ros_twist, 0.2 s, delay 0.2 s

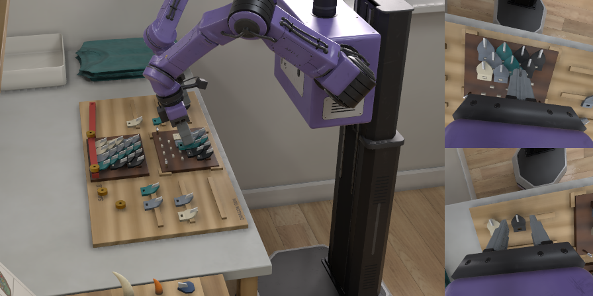R 383 -237 60, -29 1 -96, 1 100 0, 46. L 419 18 61, -29 1 -96, 2 100 0, 2. Base. Camera 707 1709 1044, -19 -84 -51, -98 22 0

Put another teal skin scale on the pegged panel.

right_twist: {linear: {x: 0.000, y: 0.000, z: 0.000}, angular: {x: 0.00, y: 0.00, z: 0.00}}
right_gripper: {position: 0.046}
left_twist: {linear: {x: 0.003, y: -0.001, z: -0.002}, angular: {x: 0.00, y: 0.00, z: 0.00}}
left_gripper: {position: 0.000}
cmd_vel: {linear: {x: 0.000, y: 0.000}, angular: {z: 0.00}}
